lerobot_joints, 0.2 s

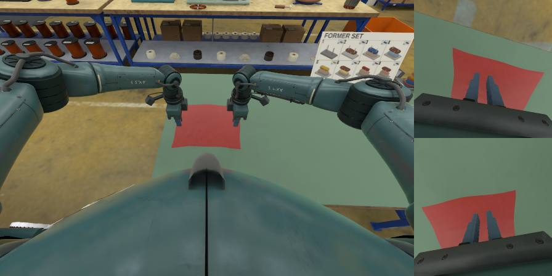R joints 75 22 -95 69 -100 76 -41, 539 -122 913, 0 -1 -100, -100 0 0, 16. L joints 84 20 -111 69 -87 66 -41, 541 117 913, 0 -1 -100, 100 0 0, 16. Torso joints 502. Base. Head 0 55. Camera 101 0 1419, 57 0 -82, 0 -100 0
{"right_j1.pos": 74.8, "right_j2.pos": 22.0, "right_j3.pos": -94.6, "right_j4.pos": 69.3, "right_j5.pos": -100.1, "right_j6.pos": 75.8, "right_j7.pos": -40.6, "right_grip.pos": 15, "left_j1.pos": 84.0, "left_j2.pos": 19.5, "left_j3.pos": -110.9, "left_j4.pos": 68.6, "left_j5.pos": -86.6, "left_j6.pos": 66.2, "left_j7.pos": -40.9, "left_grip.pos": 14, "t1.pos": 502.5, "forward.pos": 0.0, "left.pos": 0.0, "turn_left.pos": 0.0, "pan.pos": -0.1, "tilt.pos": 55.1}

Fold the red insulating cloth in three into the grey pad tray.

{"right_j1.pos": 74.5, "right_j2.pos": 22.0, "right_j3.pos": -94.7, "right_j4.pos": 69.3, "right_j5.pos": -100.4, "right_j6.pos": 75.4, "right_j7.pos": -40.3, "right_grip.pos": 15, "left_j1.pos": 83.7, "left_j2.pos": 19.4, "left_j3.pos": -111.0, "left_j4.pos": 68.2, "left_j5.pos": -86.8, "left_j6.pos": 66.0, "left_j7.pos": -41.3, "left_grip.pos": 14, "t1.pos": 502.4, "forward.pos": 0.0, "left.pos": 0.0, "turn_left.pos": 0.0, "pan.pos": 0.0, "tilt.pos": 55.1}
